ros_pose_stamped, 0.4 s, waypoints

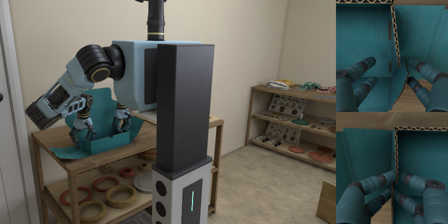R 464 -104 54, 7 1 -100, -2 100 1, 0, tips 19 1 123, 19 13 129, -19 6 130, -19 -6 130. L 477 119 51, 19 0 -98, 1 100 0, 50, tips 18 33 131, 19 -33 131, -19 -33 131, -19 33 131. Base. Camera -687 622 565, 70 -65 -28, -68 -74 2
right_pose: {position: {x: 0.4640, y: -0.1036, z: 0.0537}, orientation: {x: -0.011, y: 0.999, z: 0.005, w: 0.035}}
right_gripper: {position: 0.0000}
right_thumb: {thumb_x: 0.0185, thumb_y: 0.0007, thumb_z: 0.1225}
right_index: {index_x: 0.0186, index_y: 0.0129, index_z: 0.1287}
right_middle: {middle_x: -0.0186, middle_y: 0.0064, middle_z: 0.1304}
right_ring: {ring_x: -0.0186, ring_y: -0.0058, ring_z: 0.1302}
left_pose: {position: {x: 0.4773, y: 0.1185, z: 0.0507}, orientation: {x: 0.005, y: 0.995, z: 0.001, w: 0.097}}
left_gripper: {position: 0.0500}
left_thumb: {thumb_x: 0.0184, thumb_y: 0.0331, thumb_z: 0.1311}
left_index: {index_x: 0.0186, index_y: -0.0331, index_z: 0.1309}
left_middle: {middle_x: -0.0186, middle_y: -0.0329, middle_z: 0.1310}
left_ring: {ring_x: -0.0186, ring_y: 0.0334, ring_z: 0.1313}
base: {forward: 0.0000, left: 0.0000, turn_left: 0.000}

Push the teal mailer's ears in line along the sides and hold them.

right_pose: {position: {x: 0.4634, y: -0.1031, z: 0.0520}, orientation: {x: -0.011, y: 0.999, z: -0.002, w: 0.033}}
right_thumb: {thumb_x: 0.0177, thumb_y: 0.0205, thumb_z: 0.1048}
right_index: {index_x: 0.0186, index_y: -0.0182, index_z: 0.1106}
right_middle: {middle_x: -0.0186, middle_y: -0.0307, middle_z: 0.1014}
right_ring: {ring_x: -0.0186, ring_y: 0.0312, ring_z: 0.1012}
left_pose: {position: {x: 0.4685, y: 0.0791, z: 0.0503}, orientation: {x: 0.005, y: 0.995, z: 0.000, w: 0.097}}
left_thumb: {thumb_x: 0.0184, thumb_y: 0.0332, thumb_z: 0.1311}
left_index: {index_x: 0.0186, index_y: -0.0340, index_z: 0.1313}
left_middle: {middle_x: -0.0186, middle_y: -0.0329, middle_z: 0.1314}
left_ring: {ring_x: -0.0186, ring_y: 0.0329, ring_z: 0.1316}
base: {forward: 0.0007, left: -0.0003, turn_left: -0.001}
